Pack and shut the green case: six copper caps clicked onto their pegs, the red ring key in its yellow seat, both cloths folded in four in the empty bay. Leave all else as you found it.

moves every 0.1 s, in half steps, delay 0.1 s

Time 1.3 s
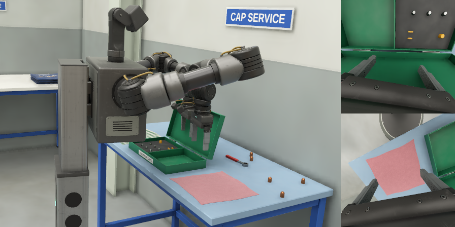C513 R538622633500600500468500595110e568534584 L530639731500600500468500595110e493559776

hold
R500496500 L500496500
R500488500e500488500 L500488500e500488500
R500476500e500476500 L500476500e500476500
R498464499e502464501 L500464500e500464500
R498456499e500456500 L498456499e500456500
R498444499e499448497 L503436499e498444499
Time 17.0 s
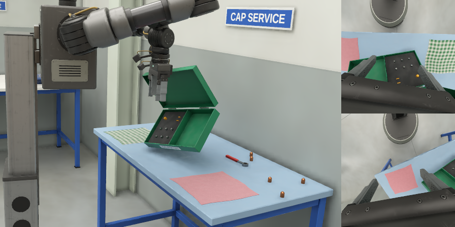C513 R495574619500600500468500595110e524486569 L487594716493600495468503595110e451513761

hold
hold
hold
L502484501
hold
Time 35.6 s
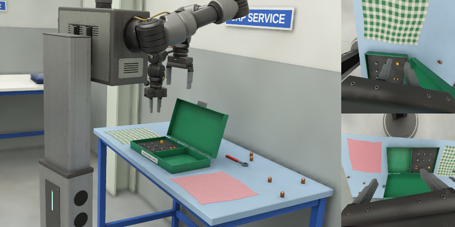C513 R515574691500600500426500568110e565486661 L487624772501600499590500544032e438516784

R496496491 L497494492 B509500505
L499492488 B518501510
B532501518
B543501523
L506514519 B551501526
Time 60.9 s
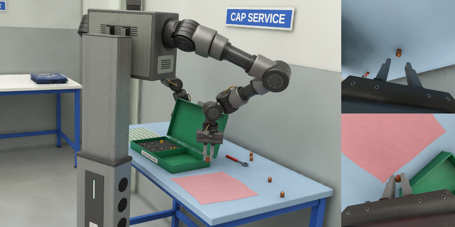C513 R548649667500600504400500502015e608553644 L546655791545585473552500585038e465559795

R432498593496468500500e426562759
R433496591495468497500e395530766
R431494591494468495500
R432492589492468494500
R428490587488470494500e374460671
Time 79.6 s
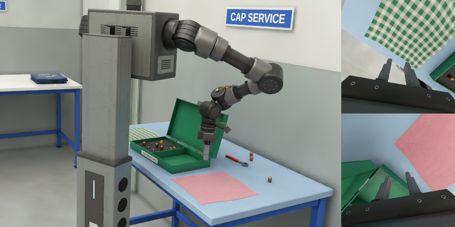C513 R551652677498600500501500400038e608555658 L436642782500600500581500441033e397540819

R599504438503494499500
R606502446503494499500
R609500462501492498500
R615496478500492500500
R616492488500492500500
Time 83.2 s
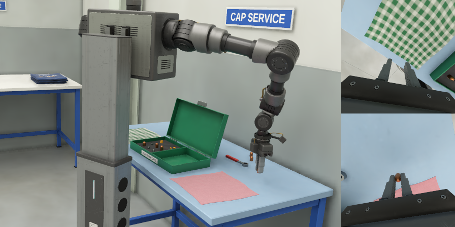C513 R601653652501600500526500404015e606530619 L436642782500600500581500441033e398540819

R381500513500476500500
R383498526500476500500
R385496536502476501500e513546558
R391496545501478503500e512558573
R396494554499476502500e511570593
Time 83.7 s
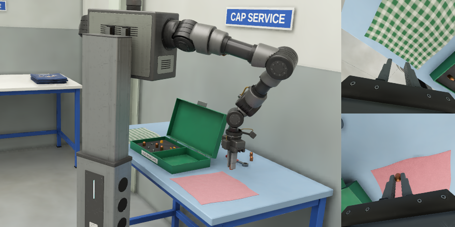C513 R572652656501600500545500411015e607537625 L436642782500600500581500442033e398540819

R397494560499476502500e503580616
R400494563500476500500
R404492565500478500500e479592678
R409492564500478500500e452588707
R416492563498478499500e425574738
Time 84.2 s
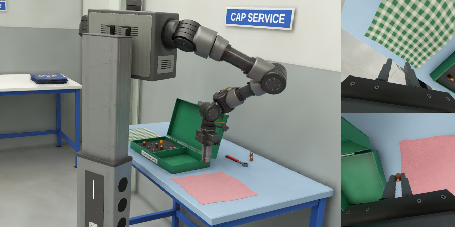C513 R546651671500600501562501422015e607557656 L436642782500600500581500442033e398541819

R420492565498478499500
R420492569499478497500
R414492571499476497500e341500731
R411490573499474497500e336474701
R413490574496474498500e356462644
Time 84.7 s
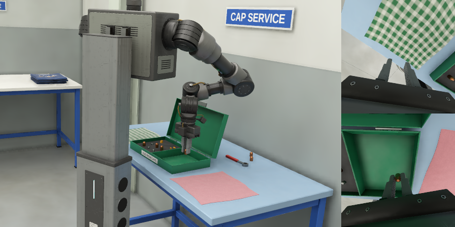C513 R525648687499600502576502435015e581568712 L436642782500600500581500441033e398541819

R409492572498474499500e376462607
R409492572500474500500e397466578
R410496575499474502500e412470554
R410500575499474502500e425480536
R418510568499478502500
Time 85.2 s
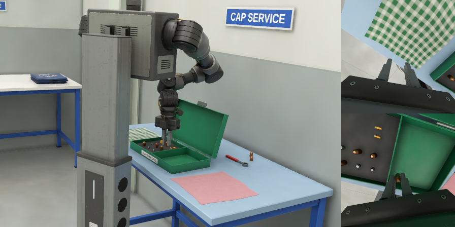C513 R503646706500600500589500454015e551560738 L436642782500600500581500441033e398541819

R436522555
R459524535500496500500
hold
R496502503
hold
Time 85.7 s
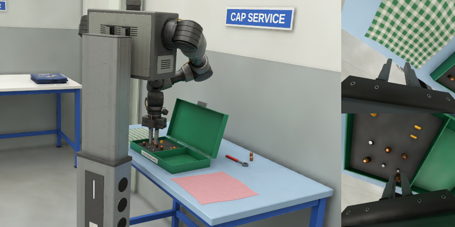C513 R489650717500600500593500463015e541560741 L436642782500600500581500441033e398541819

R500500500
R500502500
R503516504
R504530505
R504532502
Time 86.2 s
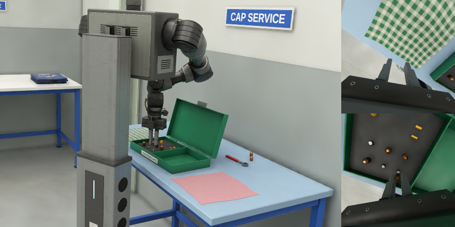C513 R489652718500600500593500463015e541561741 L436642782500600500581500441033e398541819

R502528501
R500522500
R500520500e508524484
R500518500e510526480
R500516500e510526480
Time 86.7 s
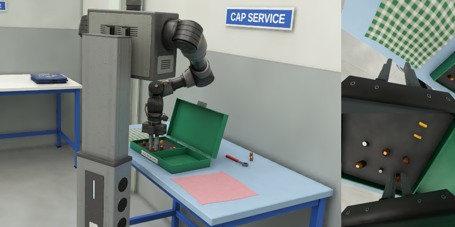C513 R490658718500600500593500463015e543566738 L436642782500600500581500442033e398541819

Re507518486
hold
R500502500
R500496500
R500494500
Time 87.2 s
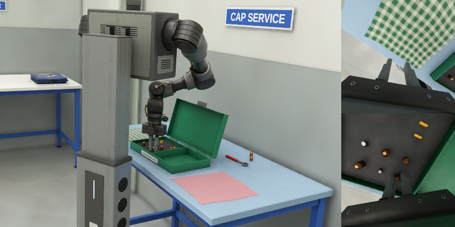C513 R490659718500600500593500463015e545569735 L436642782500600500581500442033e398541819

hold
hold
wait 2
R500494500500500500515
hold
hold
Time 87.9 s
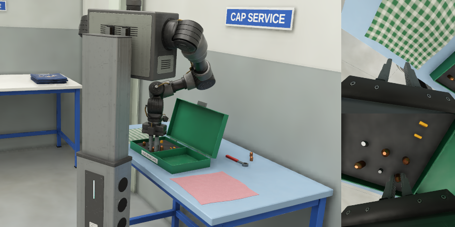C513 R490659718500600500593500463015e545569735 L436642782500600500581500441033e398540819

hold
hold
hold
R508490493500502500500
R522468480500506500500
R543458464500512500500
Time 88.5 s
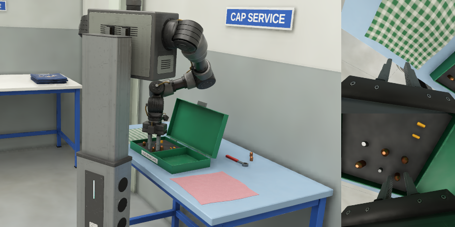C513 R490657717500600500593500462030e545568736 L436642782500600500581500441033e398541819

R566462446500522500500e549470500
R582474432499528502508e560470493
R591482428497530501500e574480477
R593492428498530499500
R593496428498530499500
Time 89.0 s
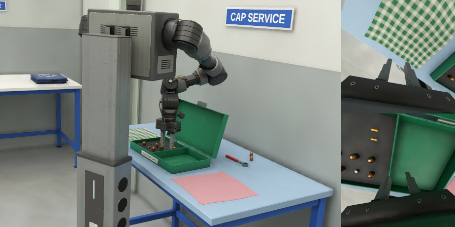C513 R508649703499600499583500444038e558562734 L436642782500600500581500441033e398541819

R592500430501530498500
R594500431501530498500e629514375
R596502435501530498500e642514328
R596502439504530497500e641502291
R597502442504530497500
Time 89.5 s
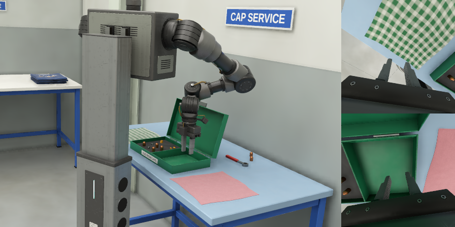C513 R531649687500600500566500425038e587565708 L436642782500600500581500442033e397541819

R601500444502528496500
R606498451503528495500
R609496459505528496500
R613492468505530494500
R614490480505530494500
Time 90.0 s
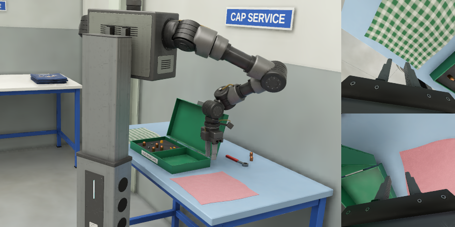C513 R558649674504600502545499411038e609553655 L436642782500600500581500441033e397541819

R614486493504530493500
R614484509504530493500
R612482528502530492500e506458485
R603484548503530490500e509474518
R594486566501530489500
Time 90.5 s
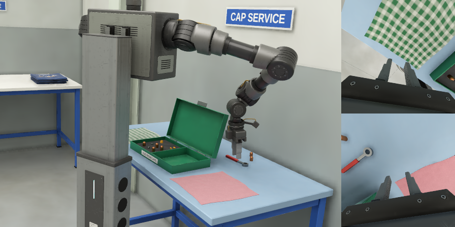C513 R586646675511599502521500402038e610538635 L436642782500600500581500441033e398541819

R582488580501528489500
R570492592499528488500
R559496600500530487500
R547502605498530486500e505516617
R539506608498528486500e496518626
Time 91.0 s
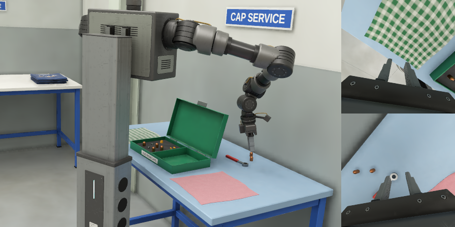C513 R604644697521598499495500400038e613538651 L436642782500600500581500441033e398541819

R533512607497528485500
R528516608497530485500e475522636
R521522608497530485500e464524637
R519526608497528485500
R514534595496522487500
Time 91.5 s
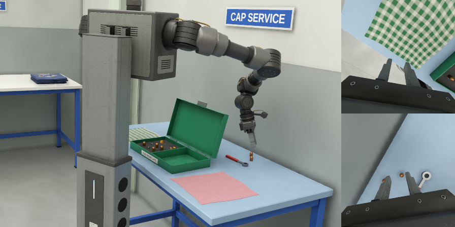C513 R612648723531594490470500405038e609543683 L436642782500600500581500441033e398540819

R507538573
R503536547
R502520519
hold
hold
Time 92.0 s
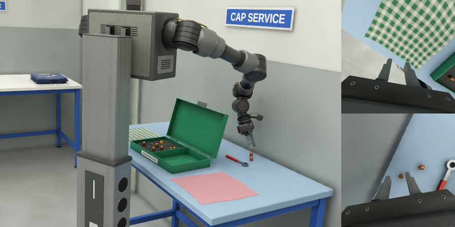C513 R613655737534593486463499407038e599550702 L436642782500600500581500441033e398541819

R500500500
R500502500501500498492
R497518496
R494536490500500500500
R496544491
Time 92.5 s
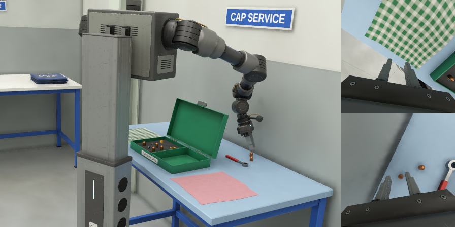C513 R613657737535593486463500407030e599551701 L436642782500600500581500441033e398541819

R498540495
R498528499
hold
hold
R501498498500500500470
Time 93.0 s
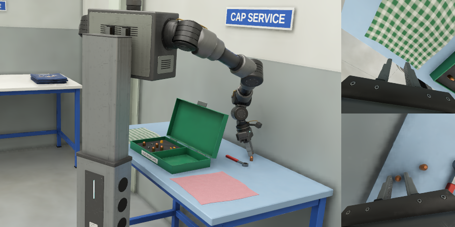C513 R612664736535593486463500407030e596557702 L436642782500600500581500442033e397541819

R501500498
hold
hold
R499496502
R494474504502496501500
R489444508503490504500
